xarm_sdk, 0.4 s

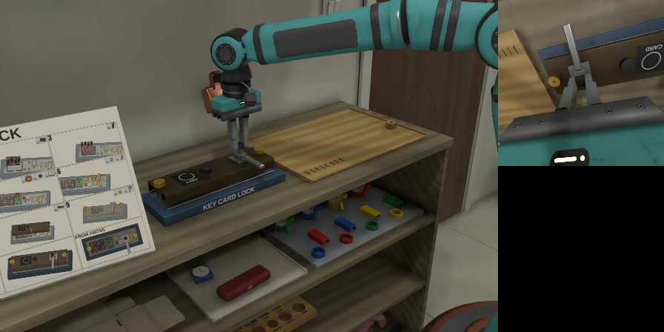R 731 167 112, -1 0 -100, 31 95 0, 17. Base. Camera 32 1051 592, 54 -72 -43, -81 -59 -4
arm.set_servo_cartesian([731.2, 166.6, 112.4, -179.7, -0.3, 162.2])
arm.set_gripper_position(132)
base.move(0.0, 0.0, 0.0)

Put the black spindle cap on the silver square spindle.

arm.set_servo_cartesian([731.1, 165.4, 111.2, -179.7, -0.3, 162.2])
arm.set_gripper_position(64)
base.move(0.0, -0.1, 0.0)
